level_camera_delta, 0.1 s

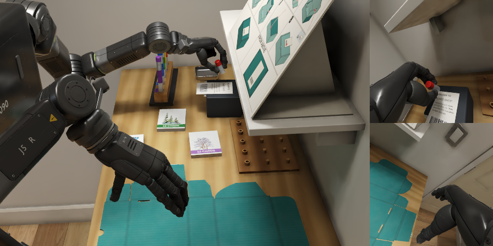R -90 545 618, 0 100 0, 99 0 -17, 96, tips 15 -12 123, 21 106 124, 4 106 125, -13 107 122, -28 104 102. L 74 659 1344, 47 88 4, -76 42 -50, 8, tips 15 -36 124, 24 -60 125, 6 -56 124, -10 -43 56, -22 -42 51. Base. Camera 807, -3 54 84, 100 5 0

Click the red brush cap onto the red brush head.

L468487542501498508492t502489497i498509497m500503499r500500500l500500500 B500500500
